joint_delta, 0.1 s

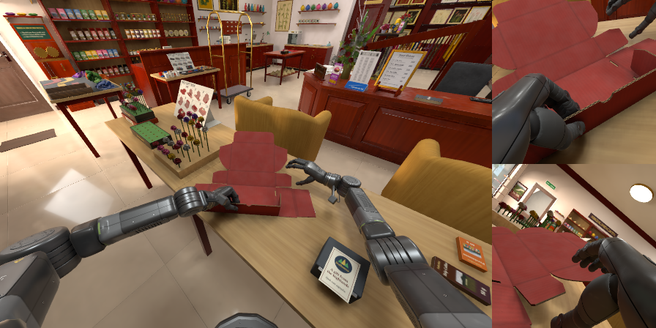R joints 49 22 -19 35 121 -62 -99, 661 -204 868, 44 63 -64, 37 52 77, 83, tips 15 -3 125, 21 96 126, 4 96 125, -12 96 122, -28 97 106. L joints 54 43 -73 107 39 -41 65, 488 54 852, 0 -46 -89, -97 23 -12, 0, tips 16 -40 124, 21 -53 125, 4 -50 125, -12 -47 121, -27 -48 109. Torso joints 298. Base. Head 2 38. Camera 97 2 1399, 77 2 -64, 3 -100 0

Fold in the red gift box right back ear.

R509474500473493510480501t500500500i500500500m500501500r500500500l501500500 L496500500499495500502500t501471485i499515493m500509495r501504498l500500500 B500500500
